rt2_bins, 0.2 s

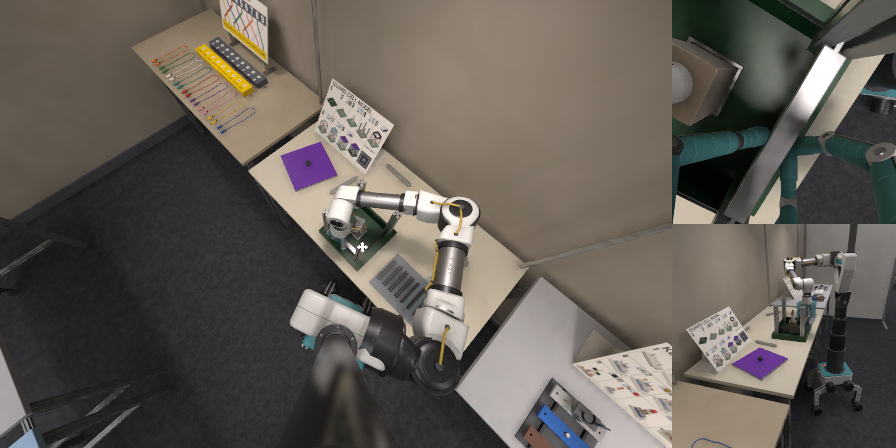R 330 128 961, 1 -4 -100, -92 39 -3, 12, tips 0 -20 198, 4 7 197, -4 7 196. Base. Head 24 69. Camera 29 20 1993, 33 15 -93, 40 -92 0

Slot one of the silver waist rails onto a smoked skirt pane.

0 128 128 128 128 128 128 255 128 119 132 136 134 133 121 134 133 128 128 128 128 128
